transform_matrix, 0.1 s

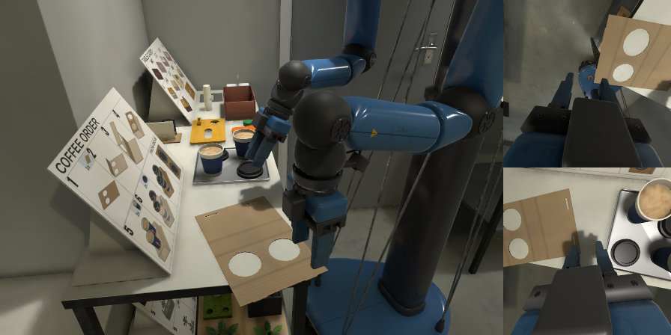R 439 -72 964, 48 4 -87, 9 -100 1, 33. L 469 281 989, 0 -1 -100, 5 -100 1, 50. Base. Camera 681 631 1381, -27 -82 -51, -94 33 -3
right matrix: 0.870 0.089 0.485 0.439 0.082 -0.996 0.035 -0.072 0.486 0.009 -0.874 0.964; gripper: 0.033
left matrix: 0.999 0.052 0.002 0.469 0.052 -0.999 -0.010 0.281 0.002 0.010 -1.000 0.989; gripper: 0.050
base: 0.000 0.000 0.000

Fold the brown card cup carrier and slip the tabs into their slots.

right matrix: 0.788 0.088 0.609 0.434 0.070 -0.996 0.053 -0.045 0.611 0.001 -0.791 0.944
left matrix: 0.998 0.063 0.002 0.451 0.063 -0.998 -0.014 0.260 0.001 0.014 -1.000 0.969
